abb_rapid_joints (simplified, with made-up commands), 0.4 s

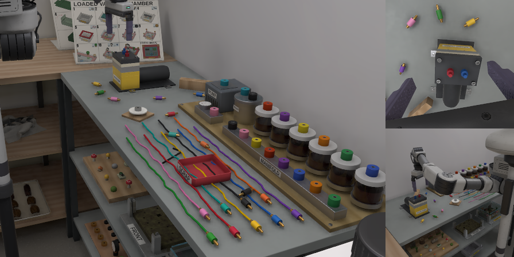R joints -77 101 77 100 77 100 146, 685 216 217, 0 0 -100, -15 99 0, 110. Torso joints 660. Base. Camera -174 -1436 680, 54 73 -41, 82 -58 5
MoveAbsJ [-77.4,101.5,77.3,100.3,76.5,100.0,145.8], v10, fine, tool0;
g_MoveTo 110.0;
Set_torso [659.8];
Set_base [0.0,0.0,0.0];

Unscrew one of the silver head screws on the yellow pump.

MoveAbsJ [-77.4,101.0,77.8,101.3,77.1,99.4,145.6], v20, fine, tool0;
g_MoveTo 70.0;
